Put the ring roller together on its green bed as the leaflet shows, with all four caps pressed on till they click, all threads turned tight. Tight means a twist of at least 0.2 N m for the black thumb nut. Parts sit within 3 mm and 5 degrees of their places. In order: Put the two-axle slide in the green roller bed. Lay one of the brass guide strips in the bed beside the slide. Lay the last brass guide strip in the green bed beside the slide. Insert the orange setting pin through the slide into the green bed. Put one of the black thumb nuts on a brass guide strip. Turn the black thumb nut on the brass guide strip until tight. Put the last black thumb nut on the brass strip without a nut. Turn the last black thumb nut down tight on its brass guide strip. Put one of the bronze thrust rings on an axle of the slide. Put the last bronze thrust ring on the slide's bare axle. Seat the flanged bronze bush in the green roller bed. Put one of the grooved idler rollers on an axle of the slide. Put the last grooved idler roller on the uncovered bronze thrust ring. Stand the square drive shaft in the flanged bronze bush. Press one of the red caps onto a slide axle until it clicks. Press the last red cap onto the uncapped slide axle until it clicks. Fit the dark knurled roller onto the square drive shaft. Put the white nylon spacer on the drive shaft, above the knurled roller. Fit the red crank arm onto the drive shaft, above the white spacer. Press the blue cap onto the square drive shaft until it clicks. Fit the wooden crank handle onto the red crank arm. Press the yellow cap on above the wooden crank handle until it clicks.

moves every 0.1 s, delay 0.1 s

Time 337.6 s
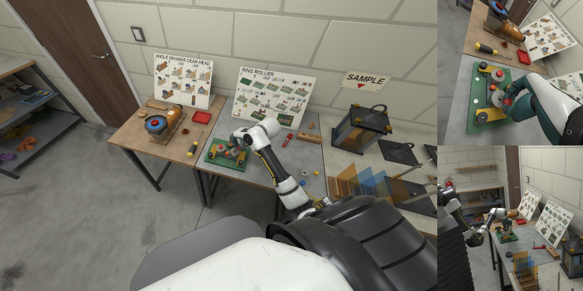C553 R524654361500600500433500574013t515531624i524557625m506561625r490541557l478541552e565630272 E478552

R496500500
hold
hold
hold
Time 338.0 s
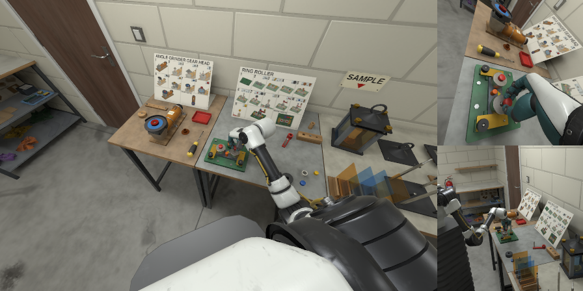C553 R522655361500600500432500573013t515531624i524556625m506561625r490542556l478542551e563630273 E478552

R498499498
R498500496501501500500
R498502495
R498503496
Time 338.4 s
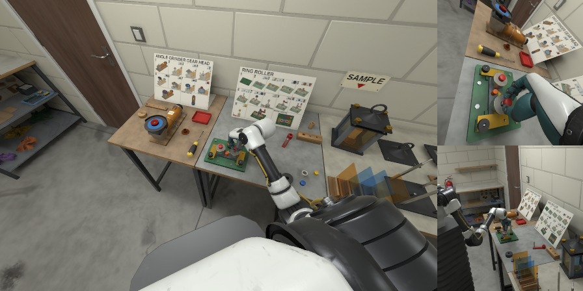C553 R522655360500600501433500574013t515531624i524556625m506561625r490542556l478542551e563631271 E478552

R499504498
R499505499
R499506499
R499505499t501519494i498493497m500490496r500501499
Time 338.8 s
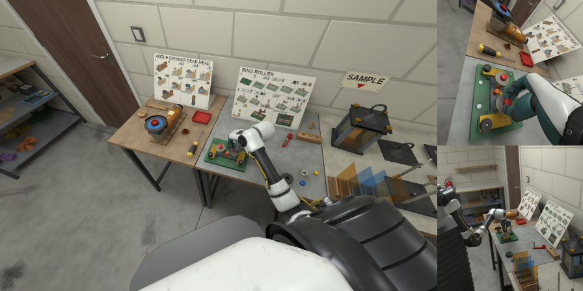C553 R522657360500600501433499574013t515531624i524556625m506560625r490542556l478542551e562631270 E478552

R499497500t502521493i498491497m499489495
R499494499t503522493m499488495
hold
hold
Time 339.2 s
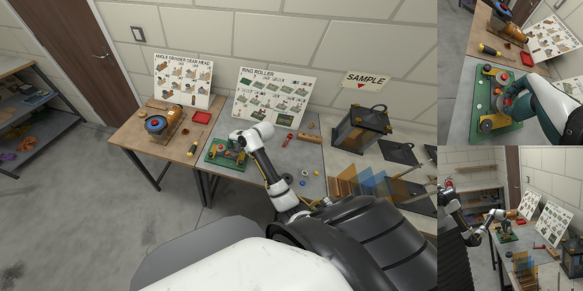C553 R522657360500600501433500574012t515531624i524557625m506561625r490543556l478542551e562631270 E478552

Ri497490496
hold
R500498499t501516495i498492497m500490496
R500497499t501515495m500491496
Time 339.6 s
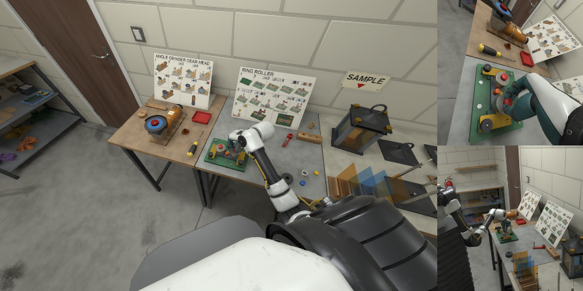C553 R522657360500600501433500574013t515531624i523557625m506561625r490543556l478542551e562631271 E478552

R500497499
hold
R500498499501500501500
R500500499
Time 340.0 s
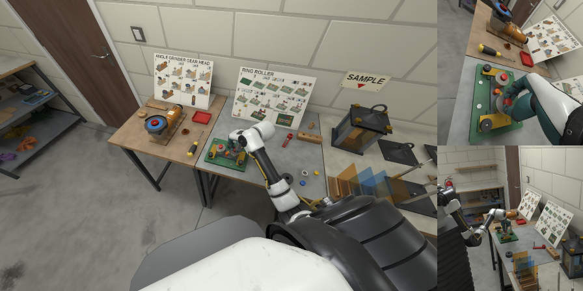C553 R522657360500600501433499574013t515531624i523557625m506561625r490543556l478542551e563631270 E478552

R499502499
R499504499
R499504499
hold
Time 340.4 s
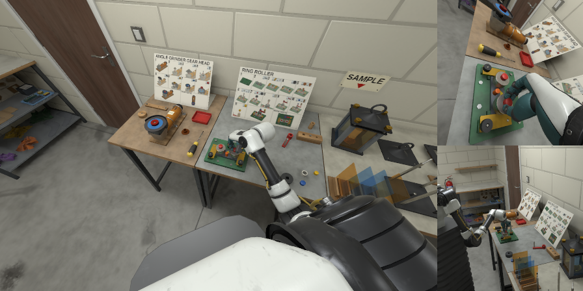C553 R522658360499600502433498574013t515531624i523557625m506561625r490543556l478542551e563631270 E478552

hold
Rt502518494m500490496
Rt502523491i498489495m500487494
R500500499t503526490i498487495m500486494
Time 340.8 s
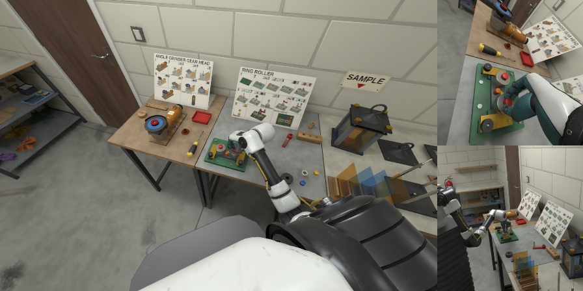C553 R522658360499600502433498574013t515531624i523557625m506561625r490543556l478542551e563631270 E478552

R500502499m499486493
R499504499t503526490
R499507499m499485493
R500509499
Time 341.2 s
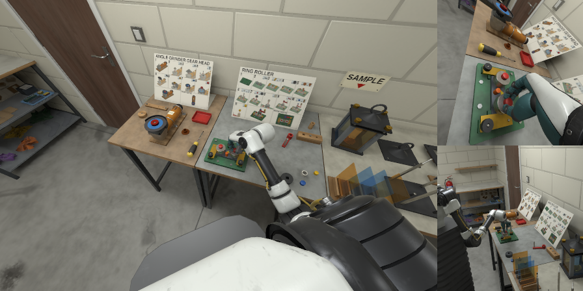C552 R522659360499600502433498574011t515531624i524555625m505560625r490543556l478542551e563631270 E478552

hold
R500507499
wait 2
Rt501514496i498495498m500492497
R500506499t500499500i500499500m500499500
R500505499t500498500i500502500m500502500
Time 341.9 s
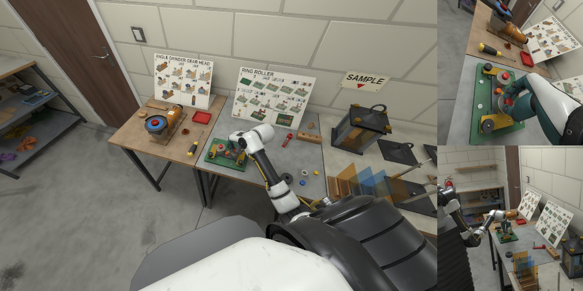C552 R522659360499600502433498574013t515531624i524556625m505562625r490543556l478542551e563632270 E478552

R500503499t500496500i500504500m500504500
R500498499t500489501i501514500m500510500r500499502l500499501
R500491498t501474500i500526499m500524499r500498506l500499504
R499480489t501467499i499530499m501523500r500499504l500499503
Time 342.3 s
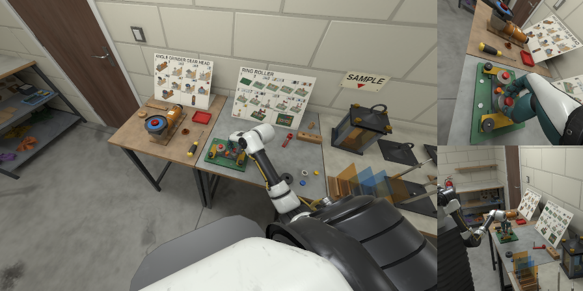C553 R522658360499600501433499574039t515519624i525571625m505575625r490541558l478541553e563631269 E478552

R498473476t500483499i499518500m501514500l501499505
R498482459500499499500t499497500i499506501r500499505l500500503
R499497450499498499500t500504501r500499505l500500503
R499508454t500503501r500500504
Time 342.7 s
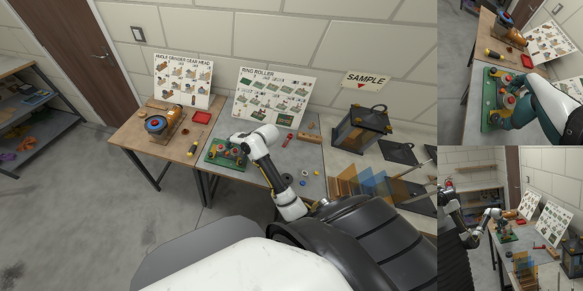C553 R522652346500600501432499573070t515503624i524589625m506589625r490540564l478540557e568632260 E478552

R498510467499499500500r500500502
R498507483l501500501
R498502494
Rl501499501
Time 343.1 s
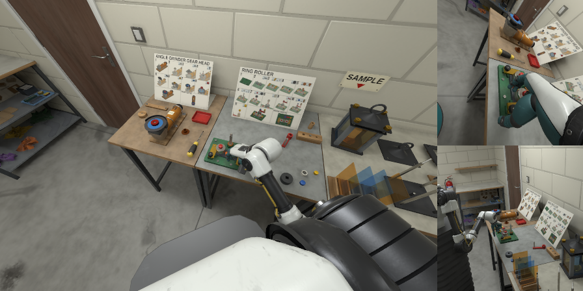C552 R522655337500600501431499573069t515505625i524588626m506589625r490540566l479540559e568633251 E478552

hold
hold
B499499500
B498496502
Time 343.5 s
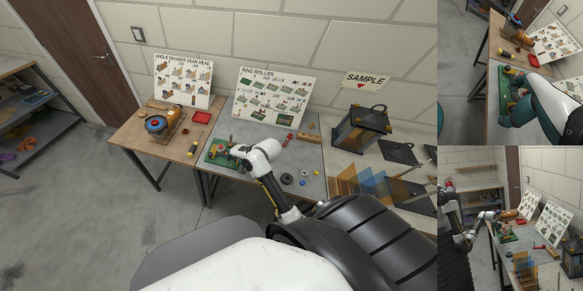C553 R522655337500600501431500573069t515505625i524588626m506589625r490540566l479539559e568633251 E478552

B495491504
B492485506
B489480508
B488476509
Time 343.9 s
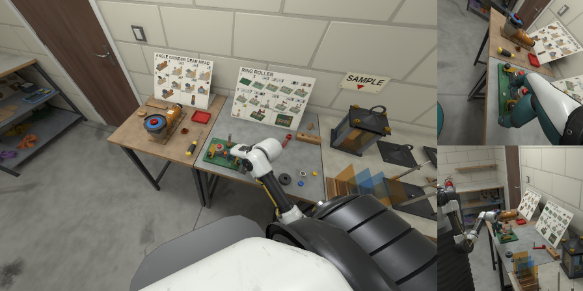C553 R523655337500600500431500573069t515505625i524588626m506589625r490540566l479539559e570632251 E478552

B486473511
B484470512
B481466514
B480464515
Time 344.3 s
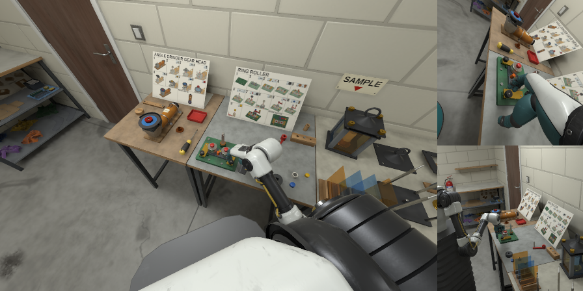C553 R522655337500600500431500573069t515505625i524588626m506589625r490540566l479539559e567633251 E478552

B480461515
B480460515
B479461516
B479461516
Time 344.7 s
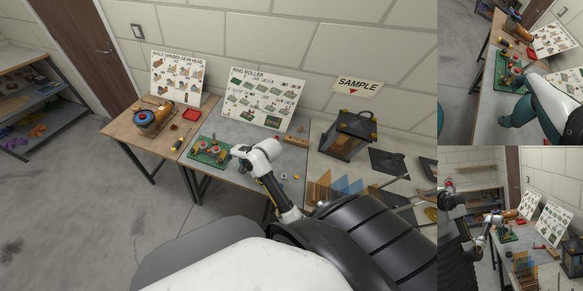C553 R522655337500600500431499573069t515505625i524588626m506589625r490540566l479539559e568633251 E478552

B480462515
B481463515
B482466514
B483468512
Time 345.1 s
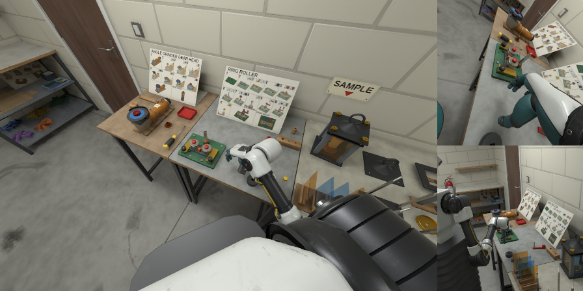C552 R522655337500600501431499573069t515505625i524588626m506589625r490540566l479539559e567633251 E478552

B485472511
B487476510
B489480508
B491485506
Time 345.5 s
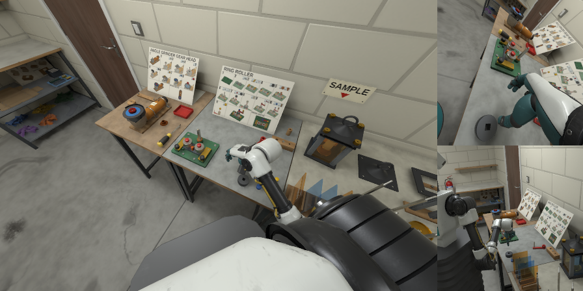C552 R521655337500600501431499573069t515505625i524588626m506589625r490540566l479539559e567633251 E478552

B494489505
B497494503
hold
hold
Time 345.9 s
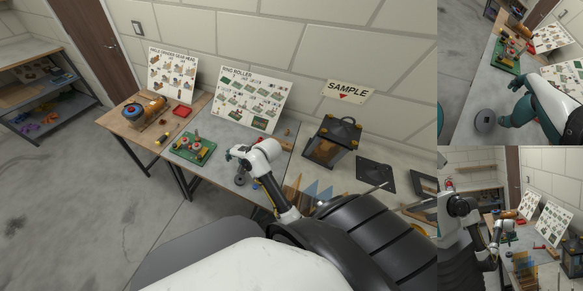C552 R521655337500600501431499573069t515505625i524588626m506589625r490540566l479539559e567633251 E478552

hold
hold
hold
R503505494
